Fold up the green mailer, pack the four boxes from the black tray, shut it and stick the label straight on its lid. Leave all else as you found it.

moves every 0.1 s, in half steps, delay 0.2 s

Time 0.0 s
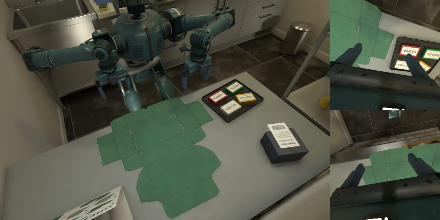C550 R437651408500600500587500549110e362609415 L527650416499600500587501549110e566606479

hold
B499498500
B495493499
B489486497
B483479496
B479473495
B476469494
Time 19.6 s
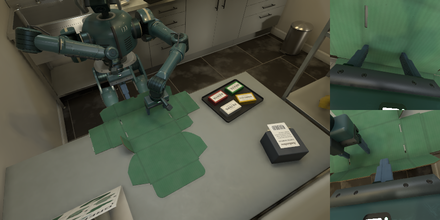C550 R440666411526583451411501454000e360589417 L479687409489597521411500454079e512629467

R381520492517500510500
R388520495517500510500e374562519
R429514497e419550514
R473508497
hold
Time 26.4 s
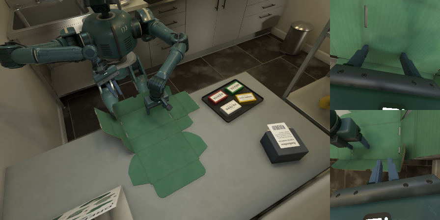C550 R439656407535587466417512446024e347601413 L479687409490597520411500454070e512628468

R537502483533564498540e564490493 L611474472477500489460
R539508482533564498540e564492496 L623490468475500489460
R539514482530564498540 L623494468473500487462
R538518485530566498536 L624492470475500486500
R539520489530566498500 L615496471476500488500
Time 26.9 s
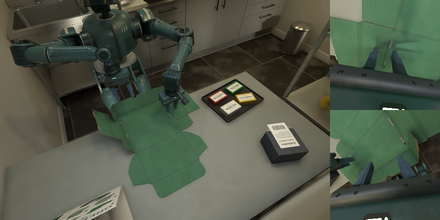C550 R449657403520596479403522507069e364599411 L505681403498600503411500454024e521624476

R539528489529566499500 L584520479483500490500
R539534489527566500500 L546542489489500495500
R540544491528566502500 L515548494496500498500
R539556492527564500500 L504540499
R533578494522554499500 L497522500
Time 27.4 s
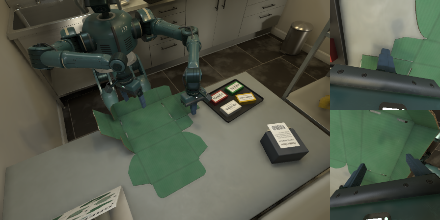C550 R460664400512599496426512566100e379605410 L527685398506599488411500454000e526628479

R524592495516540501500 L498512501
R513584498508520501500
R506562498
R502546499
R500538500
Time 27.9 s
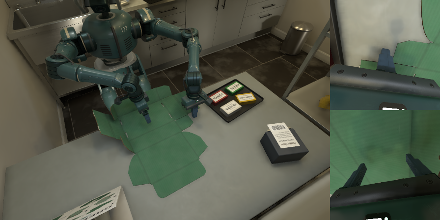C550 R466684399512599507454499589100e386616408 L527688398507599487411500454000e526629479

R500524500500500500500
R500526500
hold
hold
L491508494
L482504488
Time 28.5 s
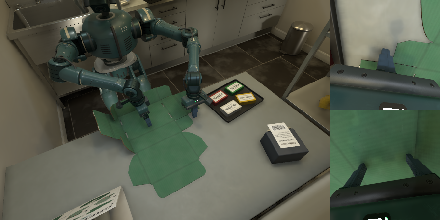C550 R466687399513599506454500589100e386617408 L527688398507599487411500454000e526629479

L474502484501498502500
L475500486
L483496490498500501500
L486488491497502500500
L486478491494502499500
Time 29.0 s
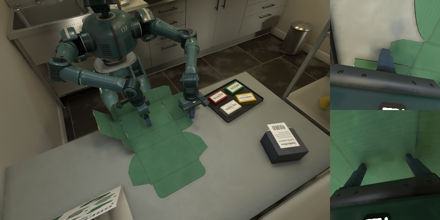C550 R466687399512599506454500589100e386617408 L524687396508599488412501453000e523629477

L483470490492502499500
L477464489489502498500
L472460485488502497500
L464460481486502498500
L456464477485502496500
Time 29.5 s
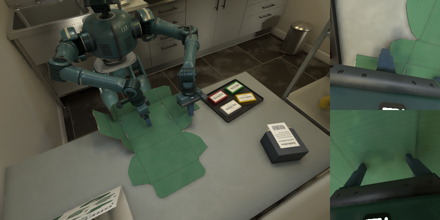C550 R466687399512599506454500589100e386617408 L521678394513597480412502453000e525624479

L449474473485502496500
L442484470485502496500
L443492469486500495500
L446496470485500493500
L446510470
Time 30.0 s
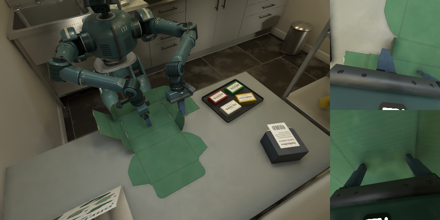C550 R466687399512599506454500589100e386617408 L508671388518593467411500454000e522620477

L450522472
L456534473e467510472
L464538477e471508477
L478528486e483508487
hold
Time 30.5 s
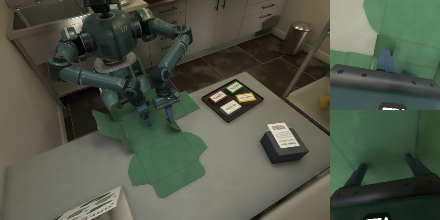C550 R466687399512599506454500589100e386617408 L497677382519591464411500454000e515622470

hold
L502502499500500500500
hold
hold
hold
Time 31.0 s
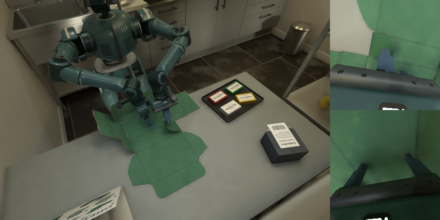C550 R466687399512599506454500589100e386617408 L496678382519591464411500454000e514622470

hold
L502504496
L504506495
L504506495
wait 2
L517458517
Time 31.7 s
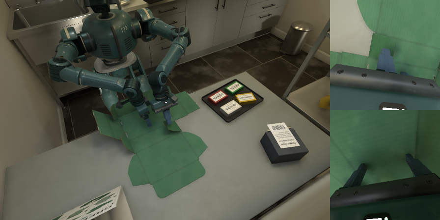C550 R466687399512599506454500589100e386617408 L496678381519591464411500454000e514623470

L530420542
L522426575
L501468600500500500500
L487496615
L480510623
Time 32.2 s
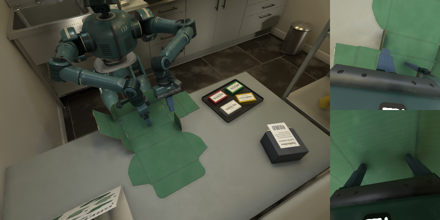C550 R466687399512599506454500589100e386617408 L499665396519591463411500454000e524615481

L476518624e546492571
L476520624e539494568
L477520622e534498564
L476520621500498500500e529502561
L472528616e525508551
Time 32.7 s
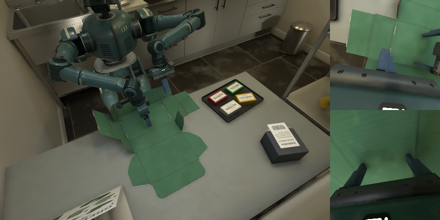C550 R466687399512599506454500589100e386617408 L493668428519591463411500454000e536613500

L477542598e520516538
L493572542e510530507
L513586481501500502500e501540484
L528548450498500504500
L534494448492500506500
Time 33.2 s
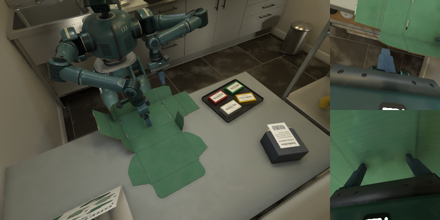C550 R466687399512599506454500589100e386617408 L490681444520590462412500453000e540619506

L526464447484500509500
L511462443480500510500
L491466440478498511500
L476474439478498511500
L459482446480498507500e486496461
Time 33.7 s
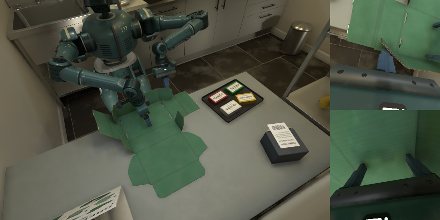C550 R466687399512599506454500589100e386617408 L494675431514586450412487453000e541620508

L448490456484498502500e476490446
L442500468490498500500
L453508482
L509506506504502502500
L568504533510504500500
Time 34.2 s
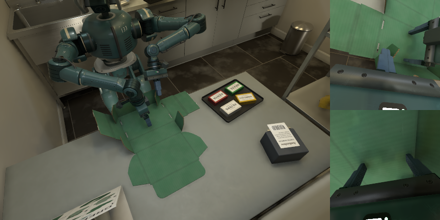C550 R466687399512599506454500589100e386617408 L481673421512580441414479454000e536619495

L586518569517510493500
L571538595523520484500e534506599
L566548598512538479500e531522625
L567552583499554481500e525540655
L558572542492552486500e511546618
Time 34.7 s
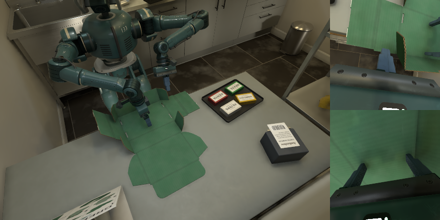C550 R466687399513599506454500589100e386617408 L498679439512585449406493467000e544622519

L540582504493538490500
L523560491497520492500
hold
L502502499500502500500
L500502497
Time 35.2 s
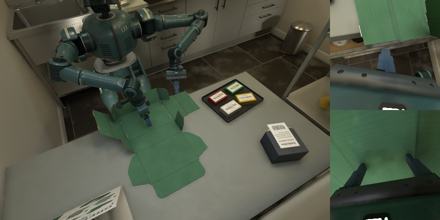C550 R466687399512599506454500589100e386617408 L507693444503582443400500495000e546630536

hold
L501506494
L502522479
L504540465
L503544463
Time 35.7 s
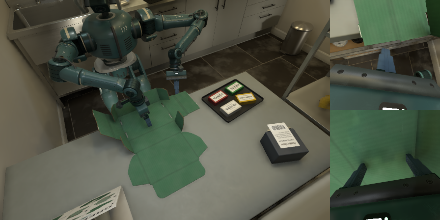C550 R466687399512599506454500589100e386617408 L508694442503582443400500495000e546631534

L505530472
L509490489
L514452499
L512430503e500468527
Re502508499 L506424498
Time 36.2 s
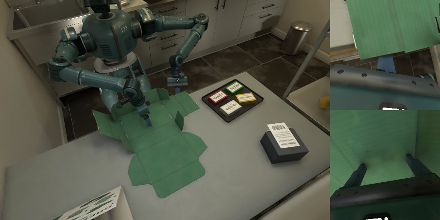C550 R466687399512599506454500589100e386617408 L509696437503582443400500495000e546631530

L494418492
L482416486
L472424481
L464432477
L455442471
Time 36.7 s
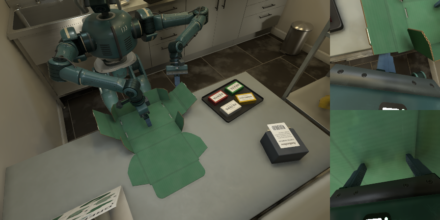C550 R466687399513599506455500589100e386616408 L505673435502582443400500496000e545622529

L447450467
L440460464
L437472464
L434484463e472470427
L432496463e468474425
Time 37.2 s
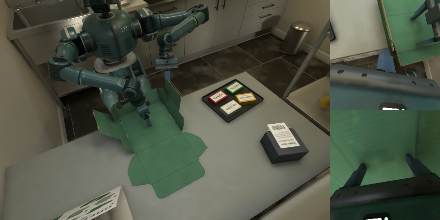C550 R466687399513599506455500589100e386616408 L492663428503582443400500495000e542614514

L432510463e465484424
L435520465e466496429
L459516478e476496456
L485506489e491500484
L499502496501500502500
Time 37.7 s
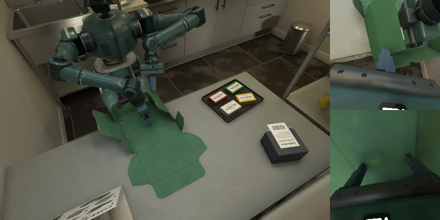C550 R466687399513599506455500589100e386616408 L476664420503582443400500495000e534610496

hold
hold
hold
L505472528502490503540
L512444551506478508540
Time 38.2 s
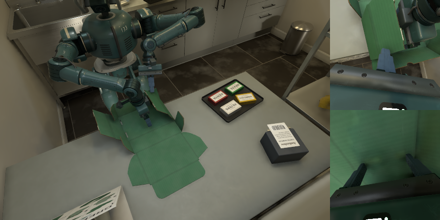C550 R466687399513599506455500589100e386616408 L476664419503582443400500495000e533610495

L527446535512458516540
L541468495518442522540
L548482471522434524540e483484480
L547488466522434524540e480484475
L548490463519434523540
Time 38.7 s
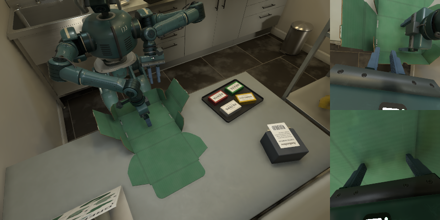C550 R466687399513599506455500589100e386616408 L483653424510589456411489456035e532605498

R500520503 L545490460519434523540
R501502502503498498500 L543496457518432522540
R507480503506498491500 L541502454517432520540
R532472514509498481500 L538512450514432519539
R557476528513498473500 L536520444513430518500
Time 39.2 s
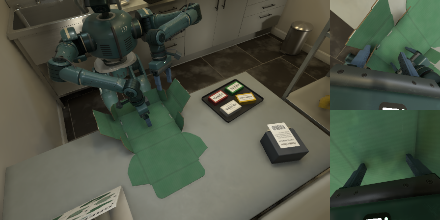C550 R467686399515599508455499589100e385616408 L494652413511597479456486411080e526604489

R563496533516498471500 L535532435511428515500
R553510526515500472500 L531538431509430513500
R531518515509500481500 L528538433508432511500
R512524506 L528542436507434510500
R504528502 L525558442504442509500
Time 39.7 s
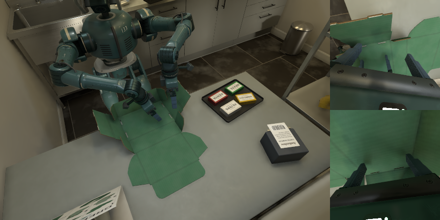C550 R480684405536591519454499589100e386622407 L503659397505600495520494402110e514610473

R504528502 L521578450504452509500
R502532503 L515584467504468505500
L508578484
L506554495
L505526496
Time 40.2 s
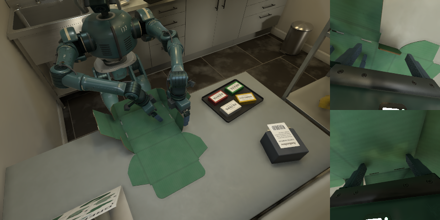C550 R480686405537591519454500589100e386624406 L506676387500600500554500416110e500624461

hold
hold
L502504499
L497506507
L492504516501502502500
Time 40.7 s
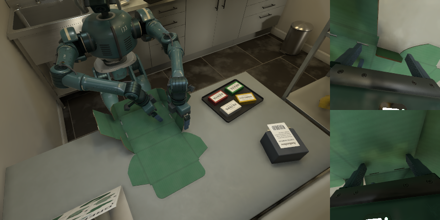C550 R480686405537591519454500589100e386624406 L507680387500600500553500415110e501625462

L491486521506504505500
L492464523510508507500
L490454527514512509500
L487456534517514510500
L480462541519512509500
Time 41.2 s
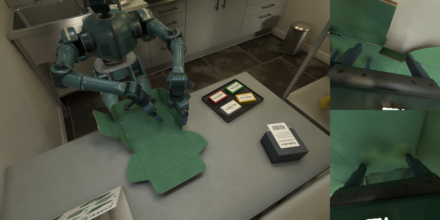C550 R480686405537591519454500589100e386624406 L504672393495600507547508412110e505621464

L476468545519512509500
L472484550519510509500
L470496551515510507500
L471508553511510505500
L471518553508510504500
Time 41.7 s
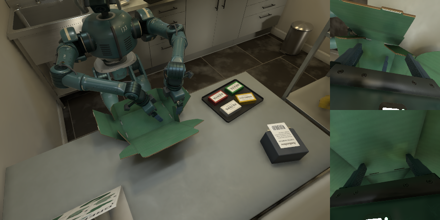C550 R480686405537591519454500589100e386624406 L498665404492598517540519410110e510616468

L475526548508508504500e533498525
L479530542510504503500
L485534533514504505500
L490534527514508505500
L497536517501506502500
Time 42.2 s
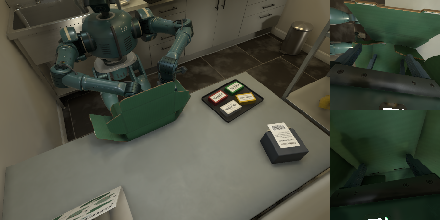C550 R480686405537591519454500589100e386624406 L492667415492597521534523409109e518615474

L497538512492504499485
L496534505498498501500
L496532498512494503470
L502534482512486503500
L503534480506480501472
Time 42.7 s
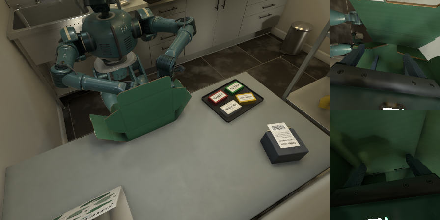C550 R480686405537591519454500589100e386624406 L492669415493598516534518408087e520615476

L503534480497478500500
L504536482491478494476
L507536485480484490500
L506536488475490486500
L505532494483496490500
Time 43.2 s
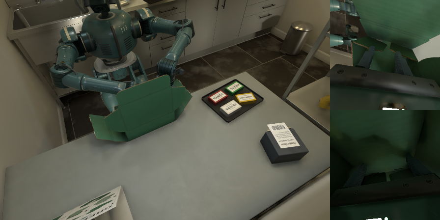C550 R480686405537591519454500589100e386624406 L492671410496600504550505414043e520615476

hold
hold
hold
R502482503
R501432502500500503460
R499386496497498500460
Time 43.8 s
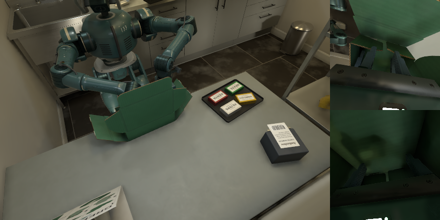C550 R480686405537591519454500589100e386623407 L493671409500600498551498414043e522614479

R485382489493492500460
R452408471477476502460
R421436456462462502500
R401458445455454503500
R398468443454450504500
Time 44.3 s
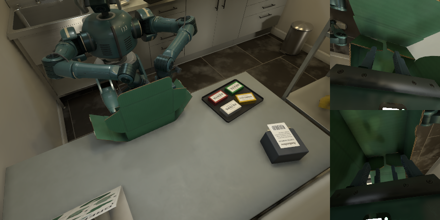C550 R471660401533594510440513579064e377609408 L493671409500600498551498414043e522614479

R396470442452450505500
R396472442452450505500e399484514
R397480436453450507500
R401490434457450509500
R403506427458450510500
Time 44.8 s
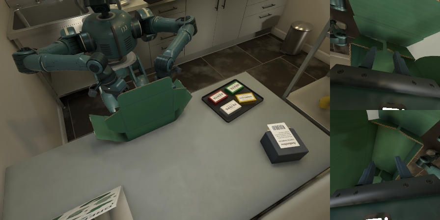C550 R446652387532593485415536538051e351605410 L493671409500600498551498414043e522614479

R406520425459452512500
R407528422462454515500
R408530421463454514500e424536528
R412534423463456514500e431534530
R420544427465458513500
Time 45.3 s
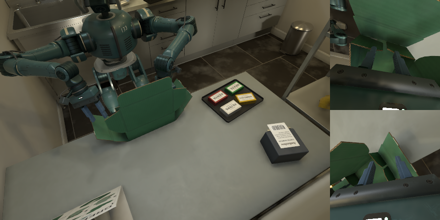C550 R418655366535586464407530480051e329614415 L493671409500600498551498414043e522614479

R451574446477470509500
R482596468488486504500
R499570486494496502500
R504530495
hold
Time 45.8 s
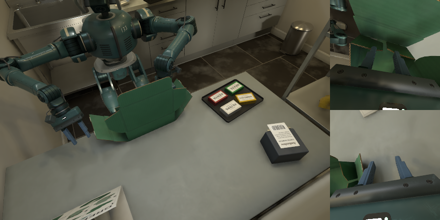C550 R406671354539581456412518456051e321623418 L493671409500600498551498414043e522614479

hold
R535488514503500498500
R569476531505500494500
R587470539504500492500e541476478
R584474538506500491500e542474480
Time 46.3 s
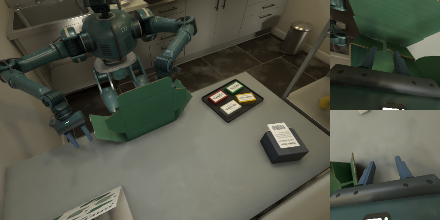C550 R411670356540580456413519455051e324622416 L493671409500600498551498414043e522614479

R581478538509500486500
R577484536510500480500
R565490529507500485500
R556496524
R547502521
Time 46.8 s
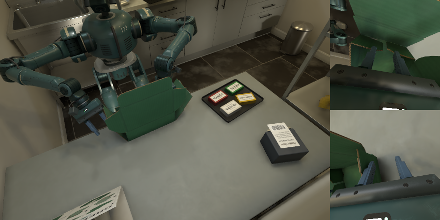C550 R432664367550578462416533457050e333618412 L493671409500600498551498414043e522614479

R539510516
R536514516496498508500
R536518516493498517500e552480487 L503532500
R535522514491498521500e558476488
R531530512491498521500 L503532500503500500500
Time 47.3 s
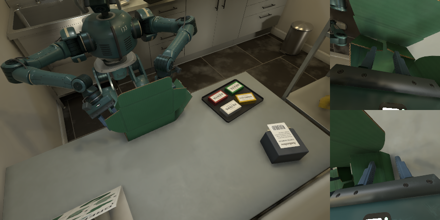C550 R443665372546579459414528457050e343615409 L493671409500600498551498414043e522614479

R520536508489500523500
R511540505489500523500
R503538498489500523500
R496538495491500521500
R490538493496500515500
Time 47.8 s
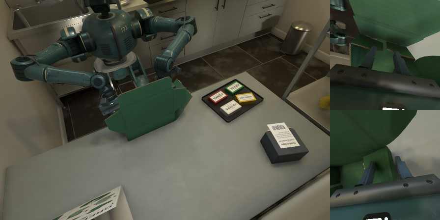C550 R447671375533581452411509455050e356613406 L492671409500600498551498414043e522614479

R483536490499500508500
R486530491
R493522493
R496514495
hold
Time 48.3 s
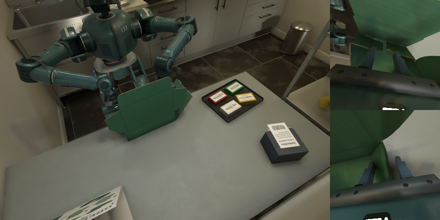C550 R445678374527582449411500454051e357615406 L492671409500600498551498414043e522614479

hold
R496506495501500502460
R496506495501500502460
R496506495501500502460
R496504495500500503463
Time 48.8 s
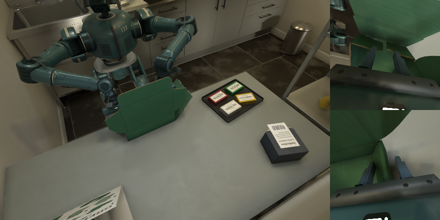C550 R445679374527582450411501454041e357615406 L493671409500600498551498414043e522614479

R494504492500502503500
hold
hold
hold
hold
